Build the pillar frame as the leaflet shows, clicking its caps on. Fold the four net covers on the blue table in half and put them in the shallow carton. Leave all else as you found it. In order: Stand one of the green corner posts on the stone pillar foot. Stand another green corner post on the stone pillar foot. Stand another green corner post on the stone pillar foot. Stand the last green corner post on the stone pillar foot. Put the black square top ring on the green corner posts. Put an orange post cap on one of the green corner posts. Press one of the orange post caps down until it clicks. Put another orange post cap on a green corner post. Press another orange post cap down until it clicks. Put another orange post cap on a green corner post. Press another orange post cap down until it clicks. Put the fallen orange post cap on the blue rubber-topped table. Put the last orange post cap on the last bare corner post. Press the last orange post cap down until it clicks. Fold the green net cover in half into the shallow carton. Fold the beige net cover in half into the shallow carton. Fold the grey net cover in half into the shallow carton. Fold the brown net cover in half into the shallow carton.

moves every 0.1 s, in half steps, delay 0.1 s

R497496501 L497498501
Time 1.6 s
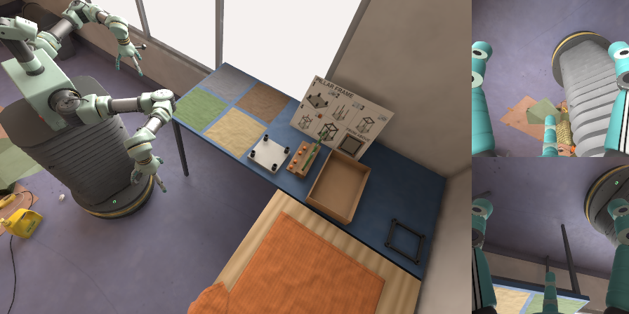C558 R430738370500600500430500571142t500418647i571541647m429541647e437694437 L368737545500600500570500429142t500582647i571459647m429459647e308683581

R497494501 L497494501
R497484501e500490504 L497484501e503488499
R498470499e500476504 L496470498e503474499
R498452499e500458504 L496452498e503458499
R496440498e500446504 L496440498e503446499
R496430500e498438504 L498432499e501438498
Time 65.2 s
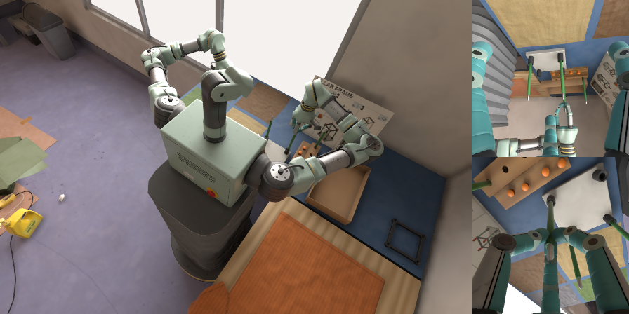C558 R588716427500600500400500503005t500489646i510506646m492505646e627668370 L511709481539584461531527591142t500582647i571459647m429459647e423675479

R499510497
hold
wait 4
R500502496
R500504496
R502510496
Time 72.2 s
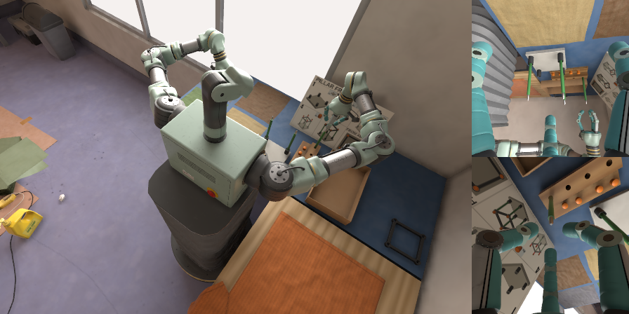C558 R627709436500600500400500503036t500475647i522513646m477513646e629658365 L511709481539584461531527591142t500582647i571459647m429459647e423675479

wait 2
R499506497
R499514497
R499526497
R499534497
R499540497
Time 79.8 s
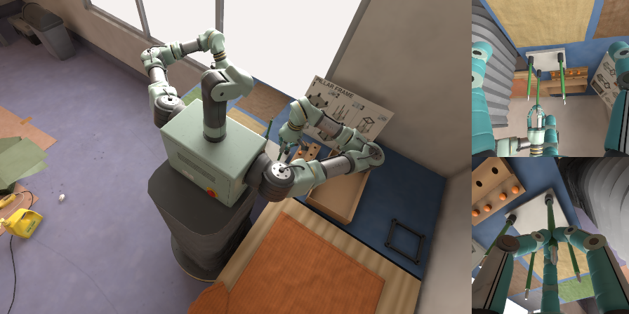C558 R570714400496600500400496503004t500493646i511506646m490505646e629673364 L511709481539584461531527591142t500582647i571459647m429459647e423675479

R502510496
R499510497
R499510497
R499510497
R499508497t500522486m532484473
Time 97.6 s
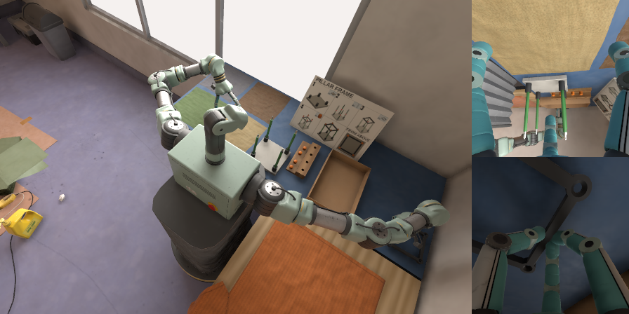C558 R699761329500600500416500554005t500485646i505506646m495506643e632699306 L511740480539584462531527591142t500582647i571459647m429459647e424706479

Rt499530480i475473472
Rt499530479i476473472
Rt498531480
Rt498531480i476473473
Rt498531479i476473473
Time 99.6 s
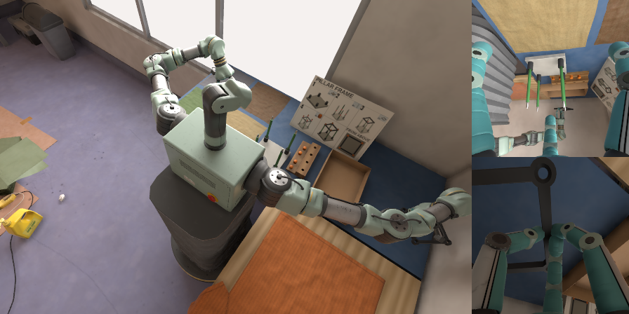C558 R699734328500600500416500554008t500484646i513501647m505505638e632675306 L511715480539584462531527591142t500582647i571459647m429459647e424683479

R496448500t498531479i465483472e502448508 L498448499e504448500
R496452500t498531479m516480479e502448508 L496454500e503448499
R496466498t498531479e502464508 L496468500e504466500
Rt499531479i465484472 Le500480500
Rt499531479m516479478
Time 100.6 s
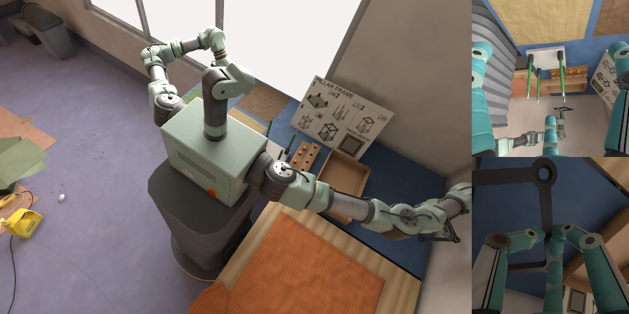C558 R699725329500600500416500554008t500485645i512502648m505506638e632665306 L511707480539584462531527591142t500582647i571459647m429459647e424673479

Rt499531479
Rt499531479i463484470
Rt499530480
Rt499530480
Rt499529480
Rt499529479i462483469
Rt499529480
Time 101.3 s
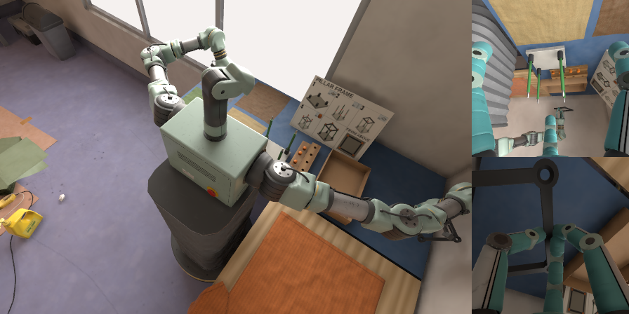C558 R699725329500600500416500554008t500486645i512503648m505507639e632665306 L511707480539584462531527591142t500582647i571459647m429459647e424673479

hold
hold
R491508504502506501500
R485522508501514503500
R475542516502522505500t499529481i462484469
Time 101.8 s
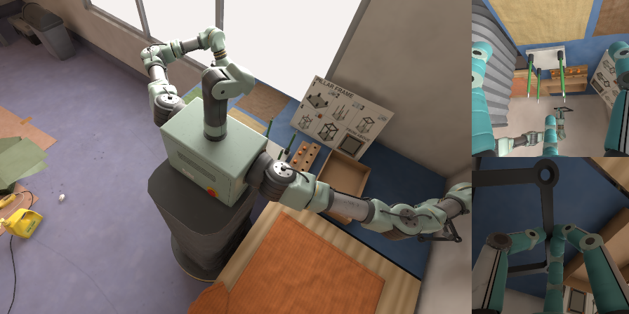C558 R699726329500600500416500554008t500486645i512503648m505507639e632665306 L511707480539584462531527591142t500582647i571459647m429459647e424673479

R469558520502530508500
R464568526503534511500
R462572525503536511500
R461574527503536511500
R461574527503536511500t499528480i461484468
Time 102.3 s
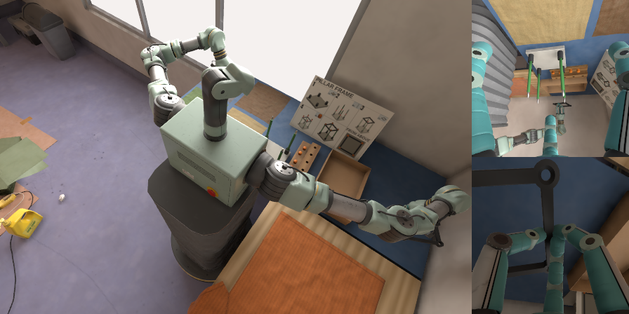C558 R693738333494600502429494570007t500486645i512503648m505507639e631670305 L511707480539584462531527591142t500582647i571459647m429459647e424673479

R461574527503536511500
R462572525503536511500
R468560522502530508500
R473548517502524505500t499528481i461484468
R484536509501514503500
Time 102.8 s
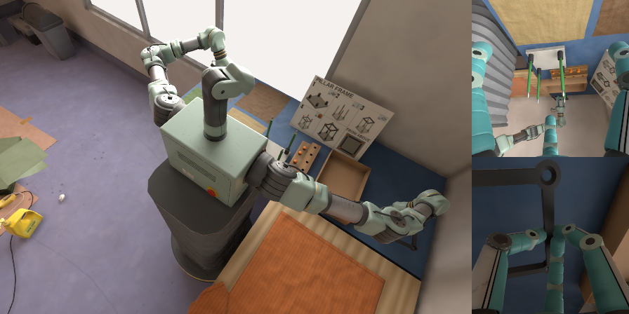C558 R686753338488599507449488585007t500487644i512504648m505508639e631677307 L511707480539584462531527591142t500582647i571459647m429459647e424673479

R489530503
R496526500
R496526500
R497526501500500500500t499527482i460485467
R496526498
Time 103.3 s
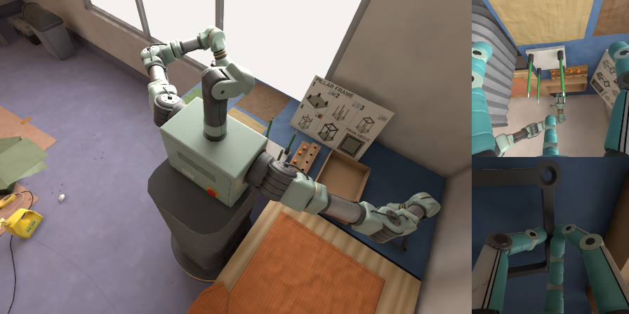C558 R684761340487599508454487588007t500487644i512504648m505508639e630680308 L511707480539584462531527591142t500582647i571459647m429459647e424673479

R498516499
hold
hold
hold
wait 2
Rt500514492i477491486m510490491
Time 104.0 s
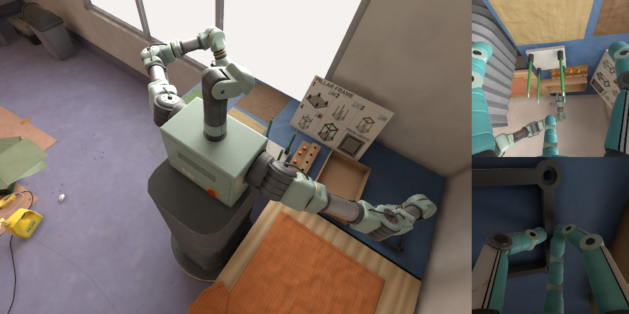C558 R684765340487599508455487588007t500487644i512504648m505508639e630683310 L511707480539584462531527591142t500582647i571459647m429459647e424673479

Rt500501500i499500500m501500500
Rt500499500i501501500m499501500
Rt500497500i502501500m497501500
Rt500497499i502501499m496501500
Rt500491500i508505498m488504503
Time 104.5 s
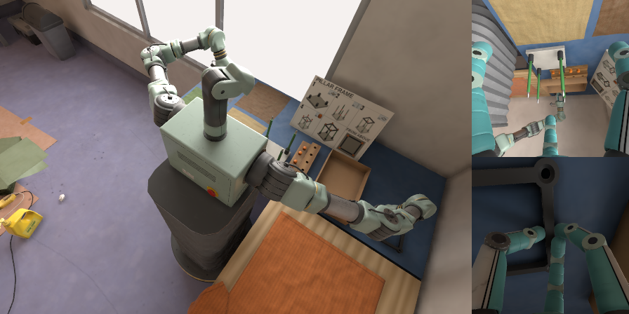C558 R684765340487599508455487588012t500484645i515506649m503509639e630683310 L511707480539584462531527591142t500582647i571459647m429459647e424673479

Rt500486501i512509498m478506506
Rt500490502i509508499m479504506
Rt500497501i505505499m481506505
Rm482505505
Rt500501500m482504505
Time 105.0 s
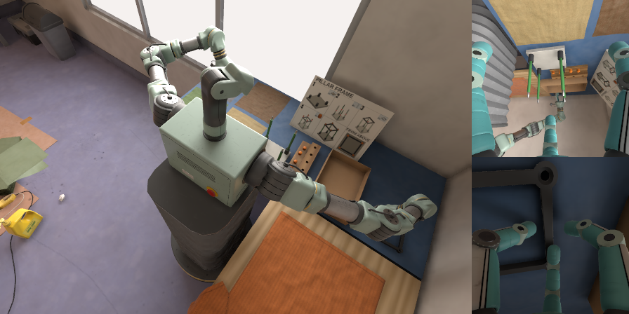C558 R684764340487599508455487588035t500472646i525514647m486514643e630682310 L511707480539584462531527591142t500582647i571459647m429459647e424673479

R497502501m482503505
Ri499500500m482502505
Rm483502505
Rm484502505
hold
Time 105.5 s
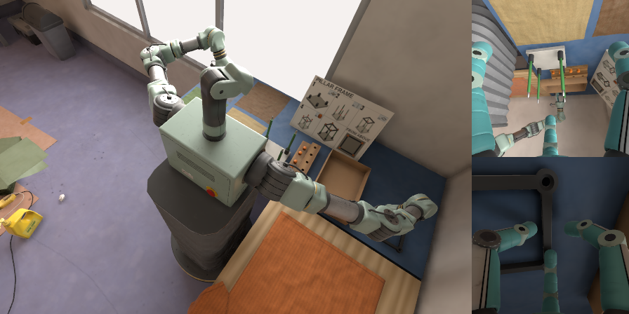C558 R684763340487599508455487588040t500472646i524514646m475514645e630682310 L511707480539584462531527591142t500582647i571459647m429459647e424673479

hold
hold
R498494499
R498480499m489501504
R498466499
R497458501m498500501
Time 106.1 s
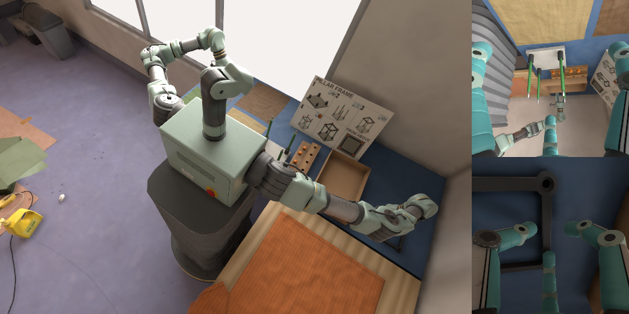C558 R684762340487599508454487588045t500472646i524514646m468515649e630681309 L511707480539584461531527591142t500582647i571459647m429459647e424673479

R497464501500494500500m509499498
R496476503501484498500m511499497
R501488507501472498500m509499497
R504494509502464496500
R505496512502458496500
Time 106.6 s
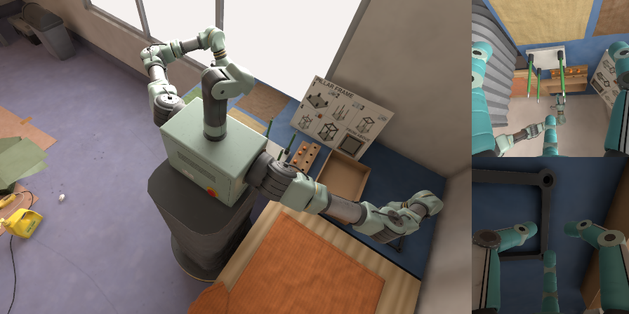C558 R685757340487599507448487585041t500472646i524514646m474515647e631678308 L511707480539584462531527591142t500582647i571459647m429459647e424673479

R505496512502456496500m501500500
R505494512500454496500
R505494512501454494500
R505494512503454495500
R503494511503454495500
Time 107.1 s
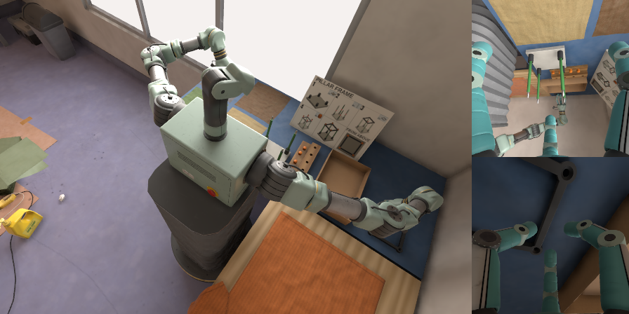C558 R687756343488599504425488565040t500472646i524514646m475514647e632679312 L511707480539584462531527591142t500582647i571459647m429459647e424673479

R505494512502456496500
R505494512500456496500
R505496512500456496500
R505496512503454495500
R505494512503454495500
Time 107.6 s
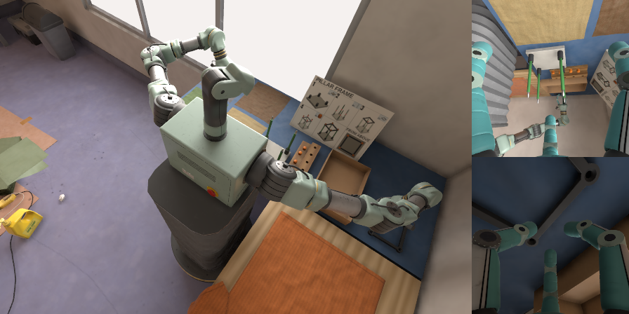C558 R688756345489599502408490538040t500472646i524514646m475514647e632679315 L511707480539584462531527591142t500582647i571459647m429459647e424673479

R504494509503454495500
R503494511500456496500
R505494512500456496500
R505494512502456496500
R505494512503454495500
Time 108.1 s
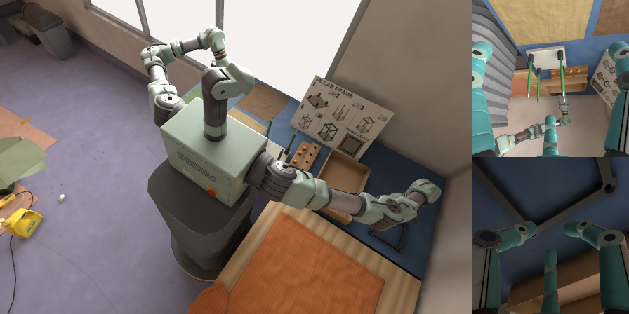C558 R690756347492600500400492506040t500472646i524514646m475514647e633678317 L511707480539584462531527591142t500582647i571459647m429459647e424673479

R503494511503454495500
R505494512503454495500
R504494509502456496500
R505496512502456496500
R505496512501456494500
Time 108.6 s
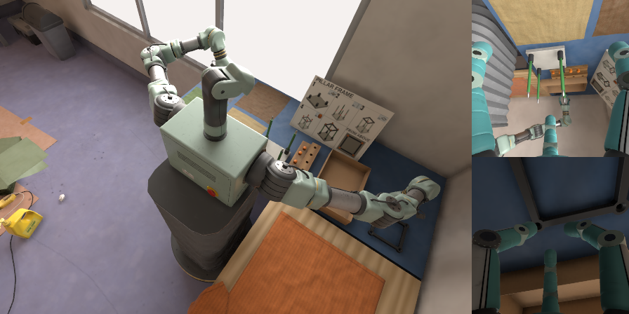C558 R692755350495600500404495474040t500472646i524514646m475514647e633678319 L511707480539584462531527591142t500582647i571459647m429459647e424673479

R505494512501456494500
R504494509501454494500
R504494509502456496500
R502496508502462496500
R502496508502470496500
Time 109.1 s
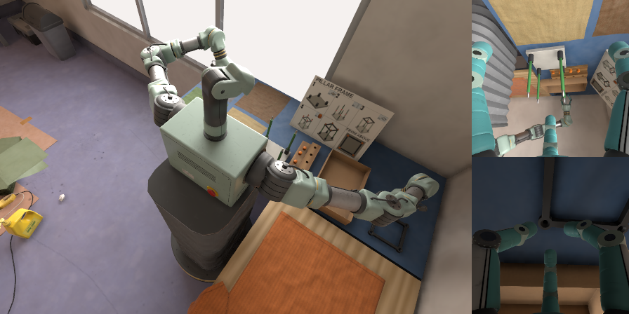C558 R693755352499600499417499445040t500472646i524514646m475514647e633678320 L511707480539584462531527591142t500582647i571459647m429459647e424673479

hold
hold
R497496501500498500500
hold
hold
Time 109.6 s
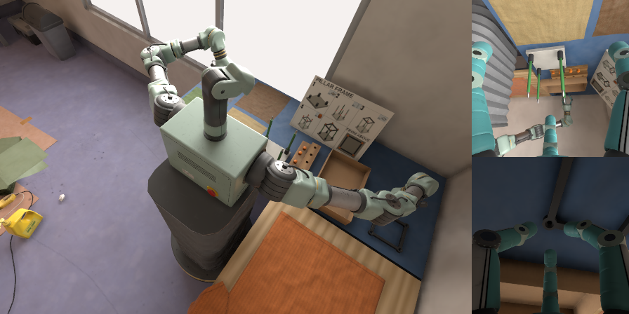C558 R694755353500600500425500434040t500472646i524514646m475514647e633678321 L511707480539584462531527591142t500582647i571459647m429459647e424673479

R496496498
R496500498
R496510498
R496520500500498500500
R497526501
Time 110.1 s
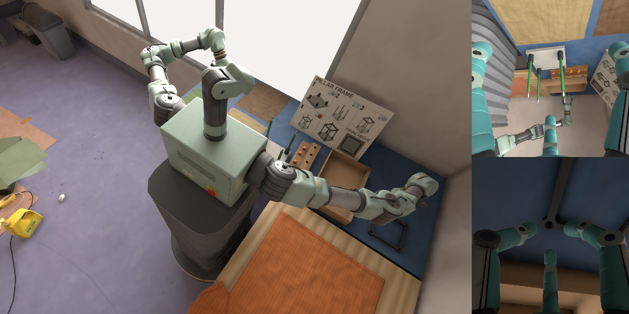C558 R694756353500600500425500434040t500472646i524514646m475514647e633678321 L511707480539584462531527591142t500582647i571459647m429459647e424673479

R497528501
R497528501
R497526501
R497522501
R498518499
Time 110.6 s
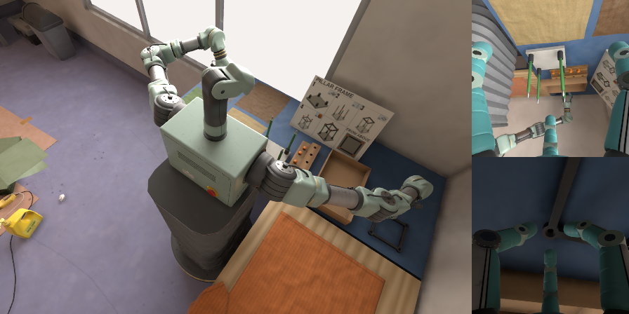C558 R694762354500600500425500433040t500472646i524514646m475514647e633682325 L511707480539584462531527591142t500582647i571459647m429459647e424673479

R496516500
R496512500
hold
hold
R496498498
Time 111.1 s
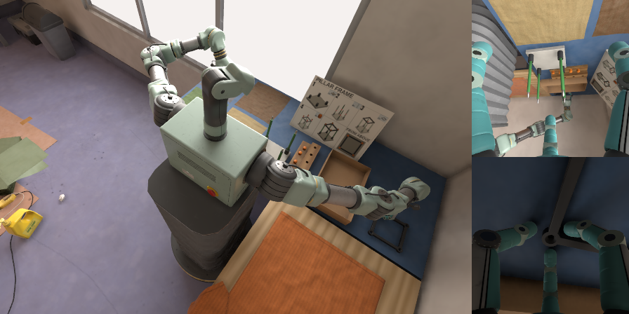C558 R694766354500600500425500434040t500472646i524514646m475514647e632684327 L511707480539584462531527591142t500582647i571459647m429459647e424673479

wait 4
R496496498
hold
Rm501500500
hold
R496496498
hold
hold
Rt500508500i493496500m507496500
Rt500512500i490494500m510494500
Rt500512500i490494500m511494500
Rt500503499i495497498m505497498
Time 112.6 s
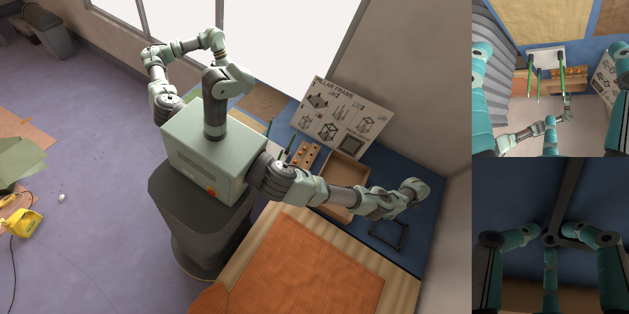C558 R694766354500600500425500434028t500479647i519511647m480512647e632684327 L511707480539584462531527591142t500582647i571459647m429459647e424673479

Rt500511494i485491491m516490491
Rt500522487i473484480m528483479
Rt500523486i472484480m529483479
Rm528484479
Rt500522487i472484480m528484479
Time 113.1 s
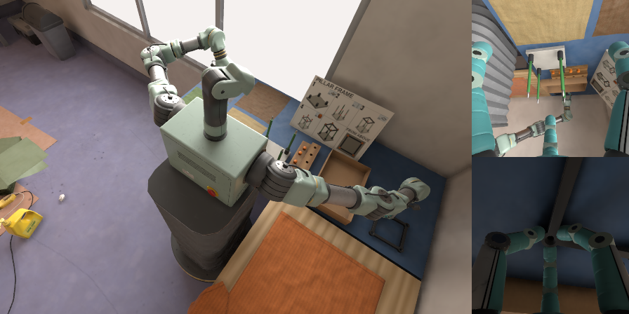C558 R694766354500600500425500434017t500484645i515508645m485508646e632684327 L511707480539584462531527591142t500582647i571459647m429459647e424673479

Rt500522487i471484479m529484478
Rt500523486i471484478m529483477
Ri470483477m530483477
Rm530482476
Rt500524485i469483476m531482475
hold
R496492498
R496488498
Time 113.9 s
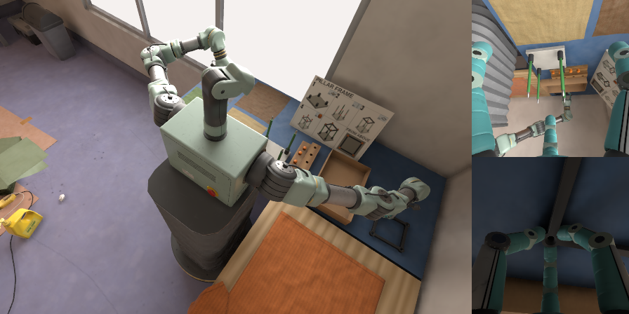C558 R694766354500600500425500433016t500485645i515508645m486508645e632684327 L511707480539584462531527591142t500582647i571459647m429459647e424673479

R496484498
R496482500
R494478499
R494472499
R492468498
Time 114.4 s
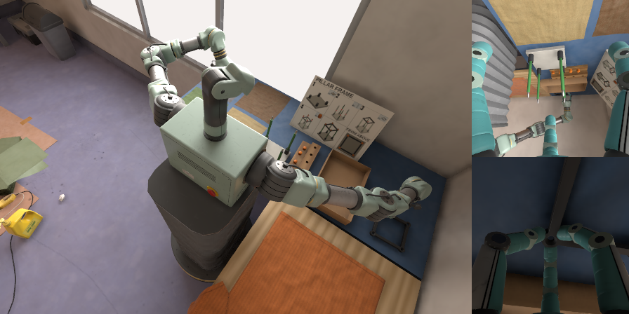C558 R694763353500600500425500434016t500485645i515508645m486508645e633683326 L511707480539584462531527591142t500582647i571459647m429459647e424673479

R492468498
R493476496
hold
R496492498
Ri468482475
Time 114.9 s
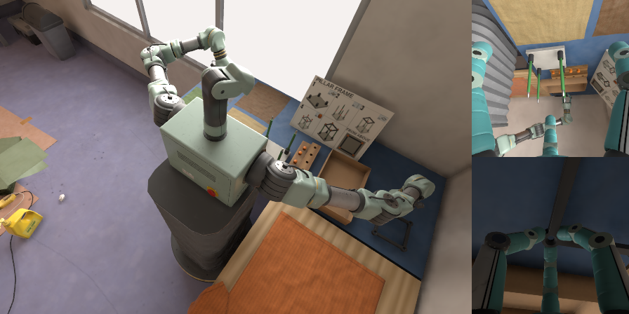C558 R694759353500600500425500434016t500485645i515508645m486508645e633680322 L511707480539584462531527591142t500582647i571459647m429459647e424673479

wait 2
R489468503
R482438504
R477414506
R474408506
R474408506
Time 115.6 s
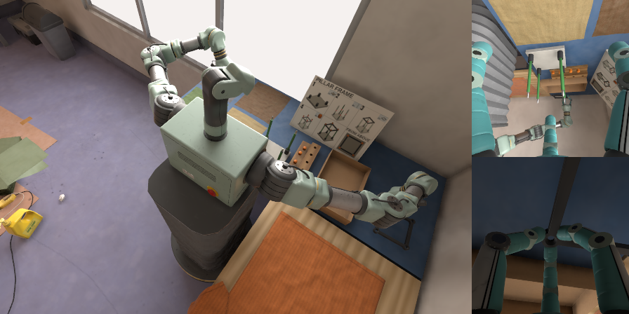C558 R692752354500600500425500433016t500485645i515508645m486508645e633676317 L511707480539584462531527591142t500582647i571459647m429459647e424673479

R470410509
R458418519
R443426531
R430434542
R424438545
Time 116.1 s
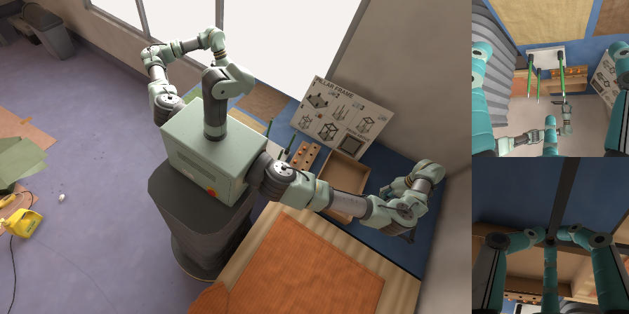C558 R685735357500600500425500433016t500485645i515508645m486509645e633668310 L511707480539584462531527591142t500582647i571459647m429459647e424673479

R421438546
R421438546
R423438547
R423438547
R424440548
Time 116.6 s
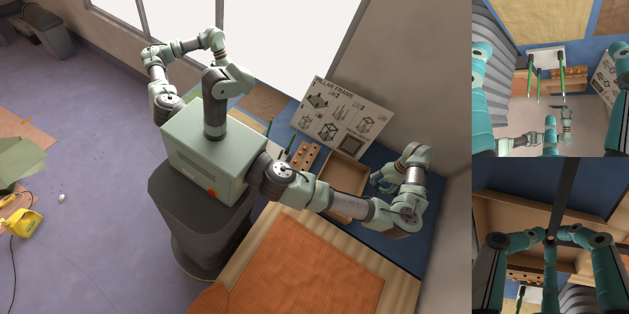C558 R670723367500600500425500434016t500485645i515508645m486509645e632664306 L511707480539584462531527591142t500582647i571459647m429459647e424673479

R423440547
R423440547
R420442548
R417456553
R411472561
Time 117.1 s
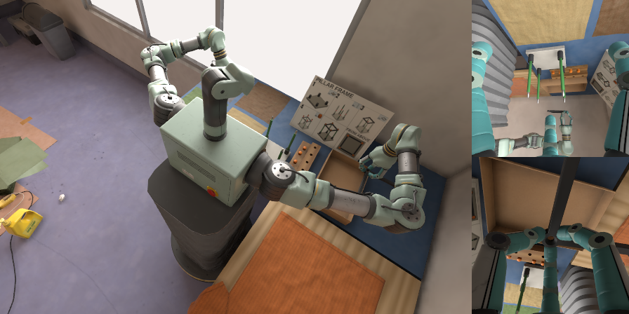C558 R655711377500600500425500434016t500485645i515508645m486509645e633661310 L511707480539584462531527591142t500582647i571459647m429459647e424673479

R403486566
R402492570
R400496569i468483475
R400496569
R403494568
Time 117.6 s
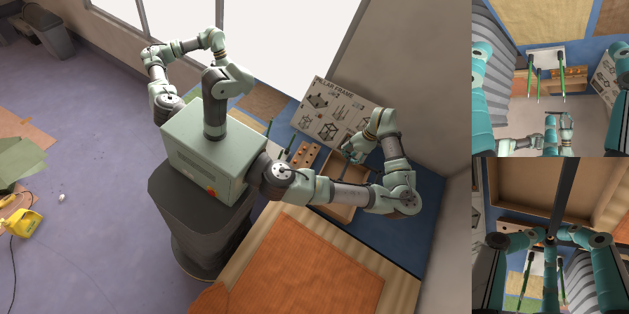C558 R636708390500600500425500434016t500485645i515508645m486509645e635662321 L511707480539584462531527591142t500582647i571459647m429459647e424673479

R403494568
R403494568
R402494570
R402494570
R400494569
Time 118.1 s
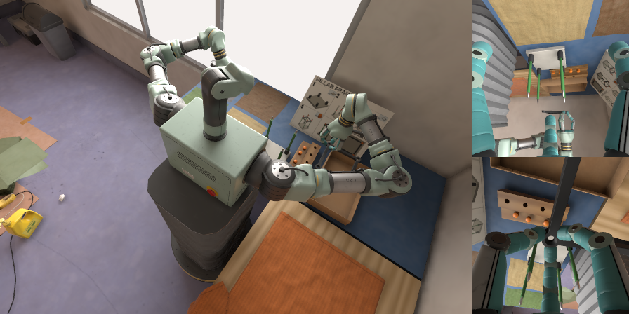C558 R617707405500600500425500434016t500485645i515508645m486508645e635663339 L511707480539584462531527591142t500582647i571459647m429459647e424673479

R401494567
R403494568
R403494568
R403494568
R403494568
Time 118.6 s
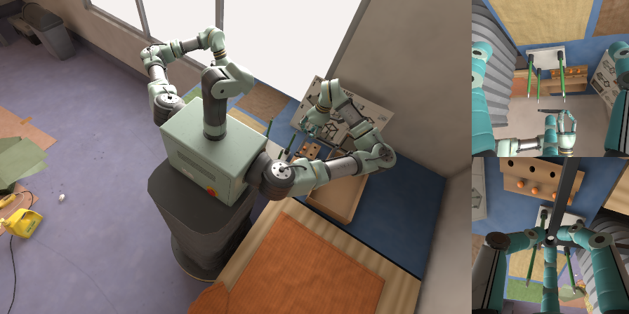C558 R597706420500600500425500434016t500485645i515508645m486508645e631664361 L511707481539584462531527591142t500582647i571459647m429459647e424673479

R403494566
R414498559
R426500549
R436502543
R438502540
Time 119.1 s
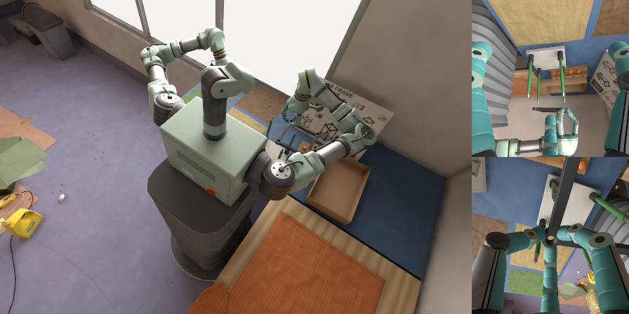C558 R578706433501600500425500434016t500485645i515508645m486508645e621665381 L511707481539584461531527591142t500582647i571459647m429459647e423672479

R440502541
R440502541
R440502541t500523486i467483474m532482474
R442502537e457494547
R459502526e469490533
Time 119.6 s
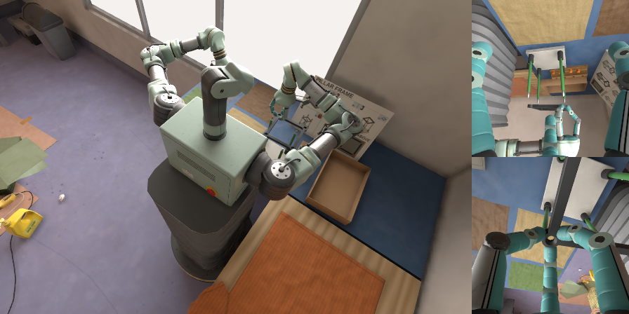C558 R566707442500600500425500434016t500485645i515508645m486508645e612665393 L511707481539584461531527591142t500582647i571459647m429459647e423673479

hold
hold
R499498497
hold
R499496497500502500500
